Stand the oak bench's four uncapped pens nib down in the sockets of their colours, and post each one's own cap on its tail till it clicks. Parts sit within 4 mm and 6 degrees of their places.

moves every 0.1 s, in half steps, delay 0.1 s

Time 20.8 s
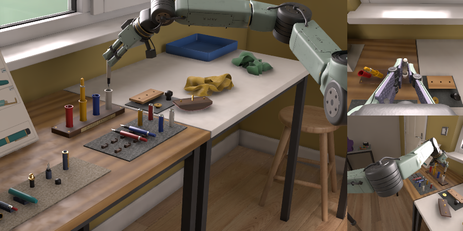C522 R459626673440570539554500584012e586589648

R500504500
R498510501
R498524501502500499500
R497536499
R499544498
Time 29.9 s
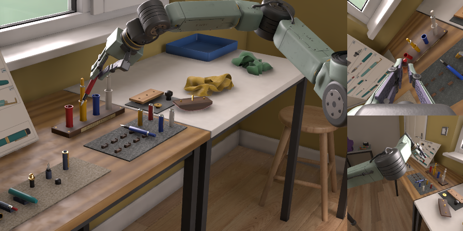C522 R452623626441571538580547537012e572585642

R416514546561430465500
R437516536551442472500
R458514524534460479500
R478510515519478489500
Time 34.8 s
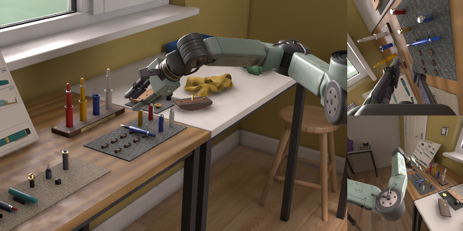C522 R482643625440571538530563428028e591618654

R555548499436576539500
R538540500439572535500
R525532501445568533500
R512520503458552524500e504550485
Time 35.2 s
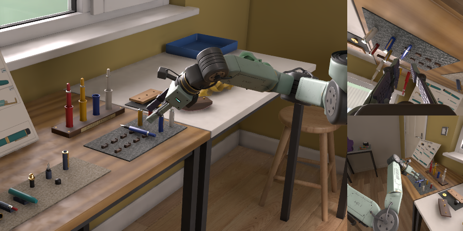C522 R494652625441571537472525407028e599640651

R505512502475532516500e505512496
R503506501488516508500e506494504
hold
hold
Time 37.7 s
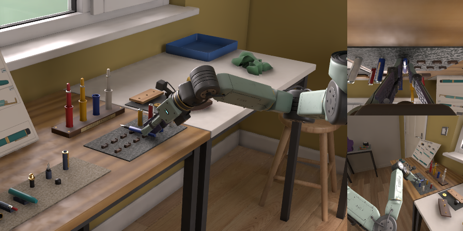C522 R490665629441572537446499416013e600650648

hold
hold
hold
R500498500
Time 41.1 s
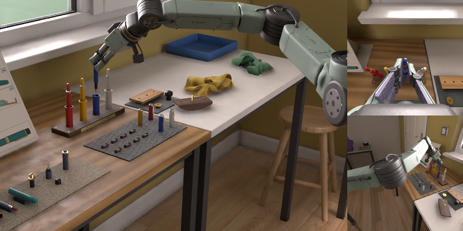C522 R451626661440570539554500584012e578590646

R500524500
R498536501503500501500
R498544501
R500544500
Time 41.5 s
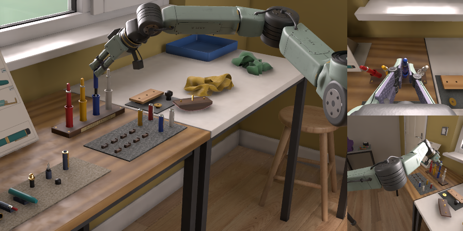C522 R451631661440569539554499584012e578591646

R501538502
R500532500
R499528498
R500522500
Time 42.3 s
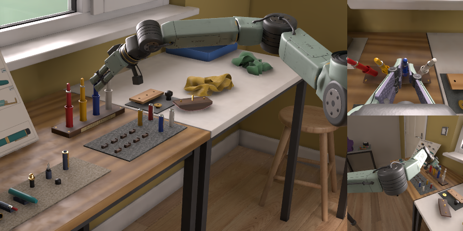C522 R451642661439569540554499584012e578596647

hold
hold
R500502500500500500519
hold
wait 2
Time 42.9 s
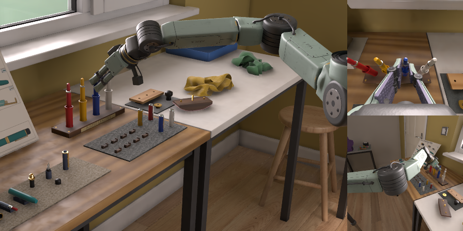C522 R451642661440569540554499584019e578596647

hold
hold
hold
R502498499
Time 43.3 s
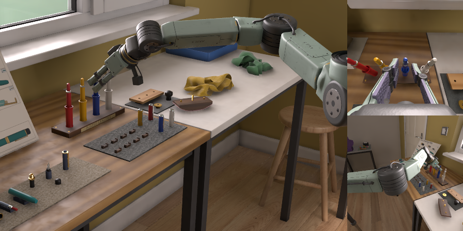C522 R451642661440569540554499584031e578596647

R507496497
R517490490e516500506
R529486482
R544484472
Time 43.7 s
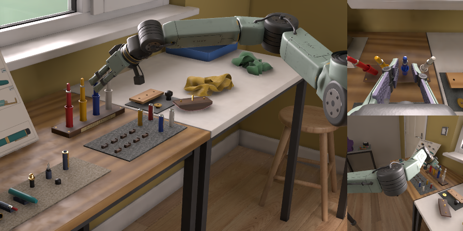C522 R453641659439569540554499584031e580596648

R560484463
R575494458
R588506452
R602520450498500501500
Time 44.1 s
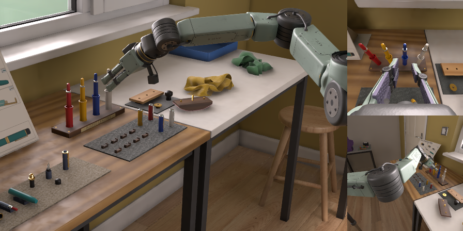C522 R466638652439569540554499584031e593592651

R607530450499498503500
R608542453501500502500e587514512
R607546454
R599546458500500500500
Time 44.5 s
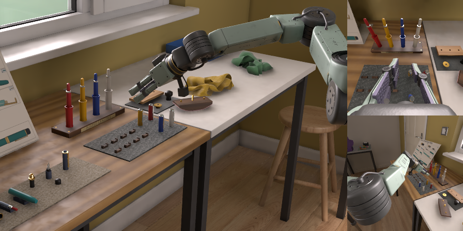C522 R488645642438567540554500584031e611593653

R585542464
R563536475
R538526487
R519516493
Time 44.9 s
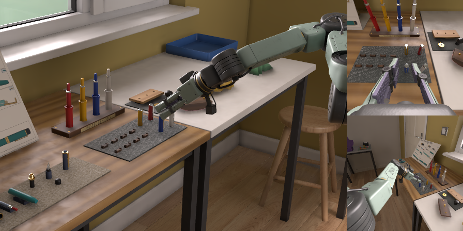C522 R503652635437567540554500584032e620596653

R508510498
hold
hold
hold
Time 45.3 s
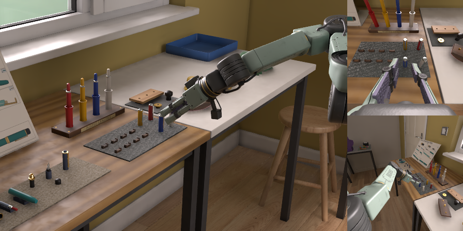C522 R506654635438567540554500584031e622597653

hold
R496502502
R493506503
R486516509
R480524514
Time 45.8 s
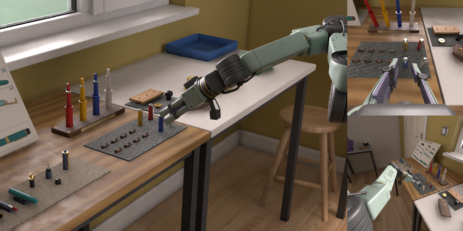C522 R504656635438567540554500584031e621598653

R475532516
R475530516
R482524513
R487516510
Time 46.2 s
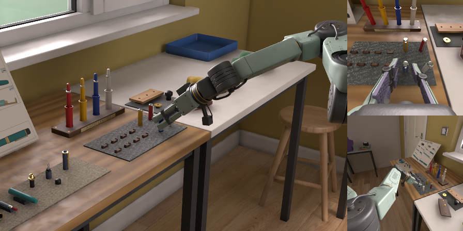C522 R499662639438568540554500584031e616602654

R491512504
R495506503
hold
hold
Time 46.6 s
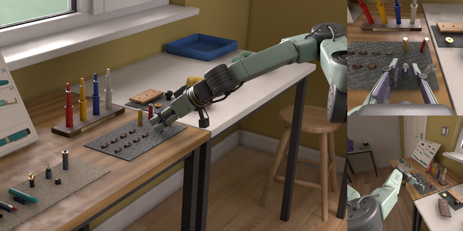C522 R498663639438568540554500584031e615603655

R500500500501500502468
hold
R500500500500500500500
hold
hold
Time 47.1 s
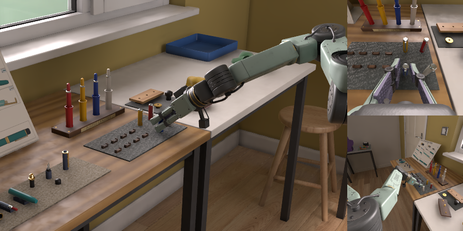C522 R498663639438567540554500584016e615603655

hold
hold
hold
hold
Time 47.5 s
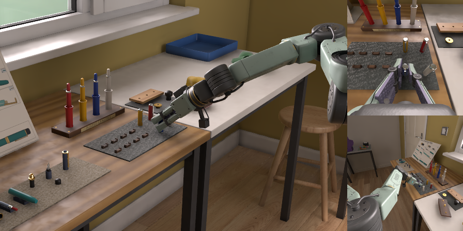C522 R498663639438567540554500584013e615603655

hold
hold
hold
R500498500
R500494500
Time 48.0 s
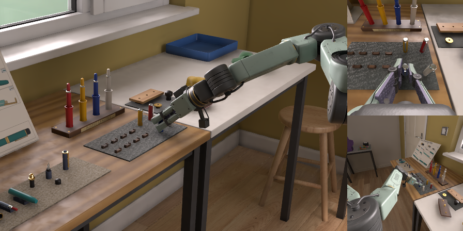C522 R498663639438567540554500584013e615603655

R500480500
R500464500
R498442501
R493424503e505458491
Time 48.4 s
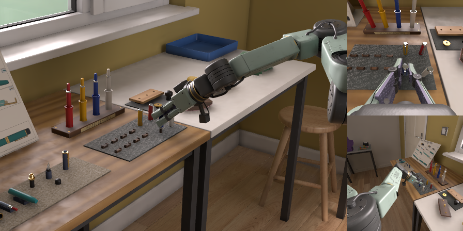C522 R498658639438567540554500584013e616600654

R477408508
R460402514
R435400526
R415408536
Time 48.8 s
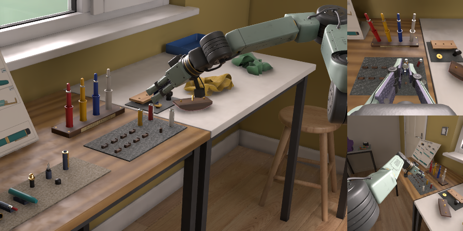C522 R490636643438568540554500584013e612587651

R399426543
R392444547
R389466550e405510490
R390486552
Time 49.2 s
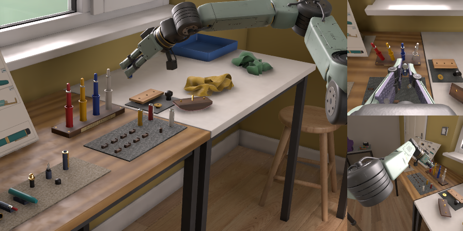C522 R468624652438568539554500584013e594584649

R400504551
R415508545
R439512535
R459512526
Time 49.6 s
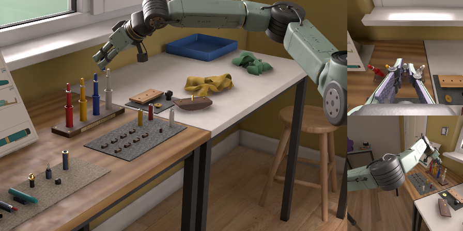C522 R451624661438568539554500584013e578589646

R479510516
hold
hold
R500502500
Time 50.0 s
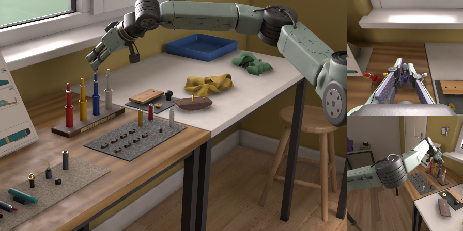C522 R448625663437567540554500584013e576590645

hold
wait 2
R501504502
R501510502
R501516502498500501500
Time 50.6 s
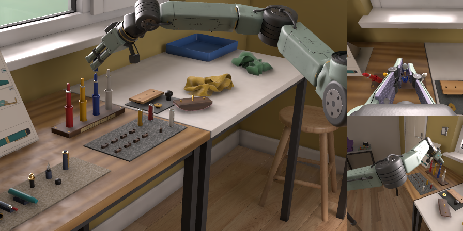C522 R448626663438567540554500584013e576590645

R500520500
R500524500
R500526500
R500524500
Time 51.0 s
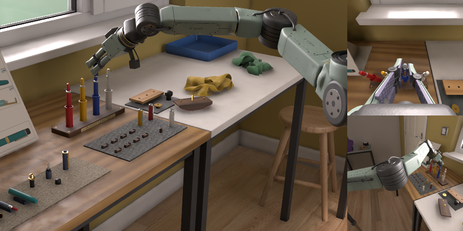C522 R448630663437567539554501584013e576592646

R500522500
R500518500
R501518502
hold
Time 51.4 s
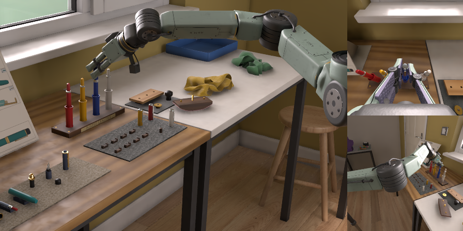C522 R448633663437566540554501584013e577594646

hold
R499512503
R499506503498500496519
R499504503
hold
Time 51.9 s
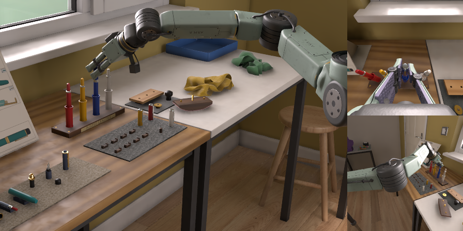C522 R448633663437567539554501584018e576594646

hold
hold
hold
hold
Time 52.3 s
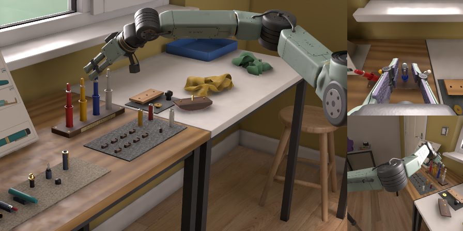C522 R448633663438568539554501584032e576594646

R503498496
R506496495
R514492491
R524488486
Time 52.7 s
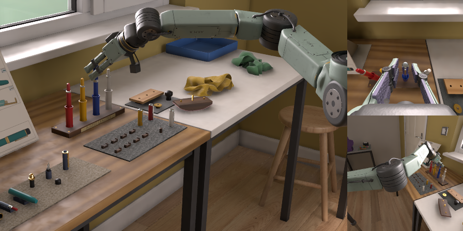C522 R449632662437567539554501584032e577593647

R540484477
R553484471
R567490468
R581498466e571488515
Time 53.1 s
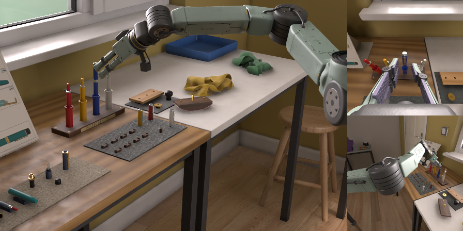C522 R458630657437567539554501584032e584590648

R596510468
R606526472500500500500
R614542475
R618554478
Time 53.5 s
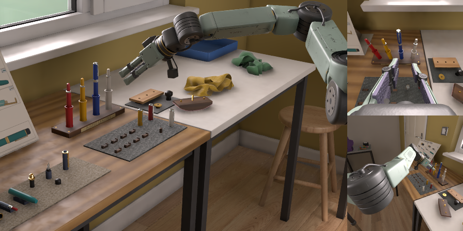C522 R481634650437567540554501584032e606588651

R617562480
R613566482
R601566485499500498500
R580558491e574534494
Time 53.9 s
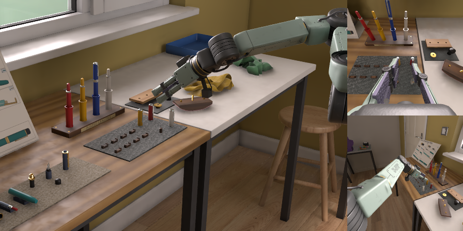C522 R502645647437567540554501584032e623592652

R558548497e555532494
R538532500
R518518500
R507510501
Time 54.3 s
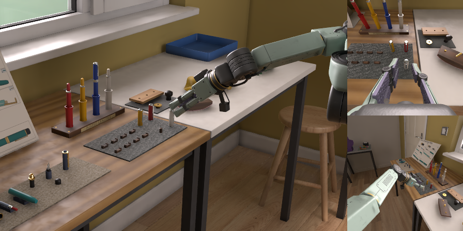C522 R513654646437567540554500584032e636598650

hold
hold
hold
R496502502
R493508503
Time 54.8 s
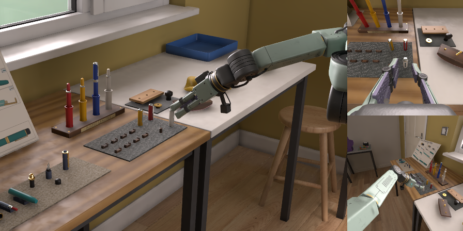C522 R513654646437567540554500584032e636598650

R486518509502500499500
R480526514
R477530517
R476530516
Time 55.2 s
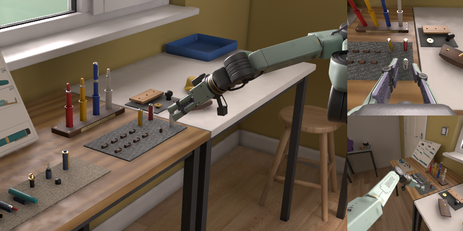C522 R510658648438567540554500584032e632601652

R480524514
R485518509
R490510507
R495506503
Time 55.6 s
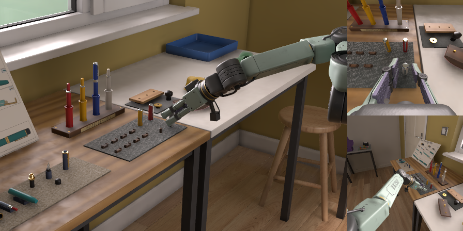C522 R506662651438567540554500584032e629604653

hold
hold
R500500500500500500468
hold
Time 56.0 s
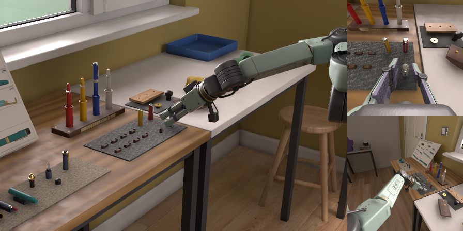C522 R505663651438567540554500584032e628605653

hold
hold
hold
hold
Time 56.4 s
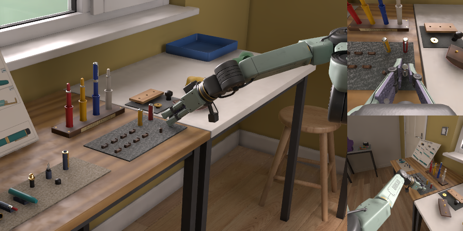C522 R505663651438567540554500584013e628605653

hold
hold
hold
hold
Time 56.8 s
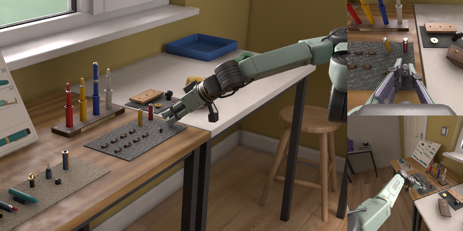C522 R505663651438567540554500584013e628605653

R500496500
R500492500
R500480500
R500466500
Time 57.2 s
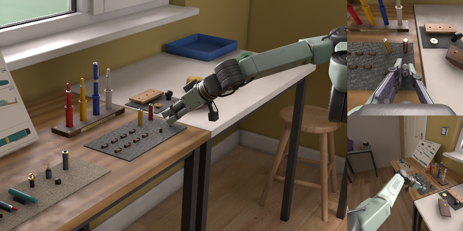C522 R505662651438567540554500584013e628604653

R498444501
R493424503
R480408509
R462400518e473446490
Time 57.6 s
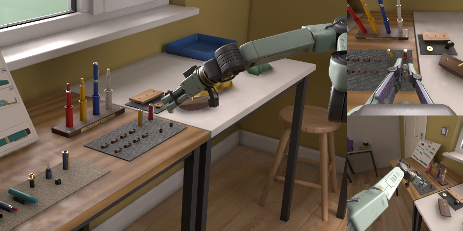C522 R504647652438567540554499584013e628593651

R438402527
R416408537
R400424545
R391442549
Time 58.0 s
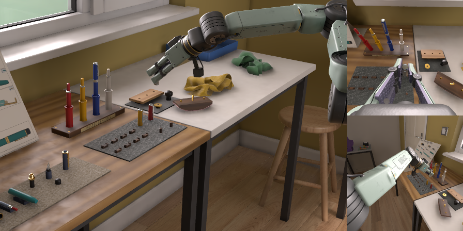C522 R488628659438568540554500584013e615585650

R386466554501502502500
R389486555
R400500551
R418510545501500502500
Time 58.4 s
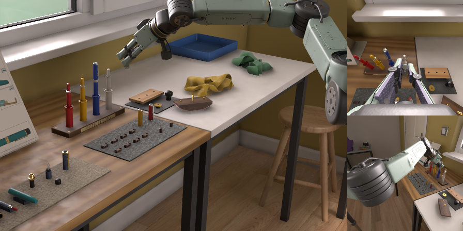C522 R465623669438568540554500584013e594586649

R440512537
R461512525
R481508516
R492506506
